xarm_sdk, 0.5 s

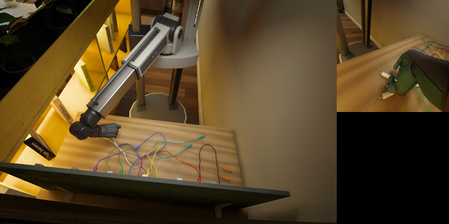R 517 -344 32, -28 -6 -96, -22 98 0, 9, tips 17 28 104, 18 67 105, 6 36 87, -8 32 78, -18 32 70. Base. Camera 1011 -160 899, -57 15 -81, 12 99 9
arm.set_servo_cartesian([516.7, -343.6, 31.5, 179.9, -16.6, -167.3])
arm.set_gripper_position(79)
arm.move_thumb(17.2, 28.2, 103.7)
arm.move_index(17.6, 67.3, 105.0)
arm.move_middle(6.4, 36.4, 87.2)
arm.move_ring(-8.4, 31.5, 78.1)
arm.move_little(-18.3, 32.1, 70.2)
base.move(0.0, 0.0, 0.0)

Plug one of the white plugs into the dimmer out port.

arm.set_servo_cartesian([503.1, -346.5, -4.7, 180.1, -21.8, -166.9])
arm.move_thumb(18.0, 28.0, 104.1)
arm.move_index(17.1, 67.5, 104.7)
arm.move_middle(6.4, 36.4, 87.3)
arm.move_ring(-9.2, 30.7, 77.7)
arm.move_little(-17.8, 32.8, 70.0)
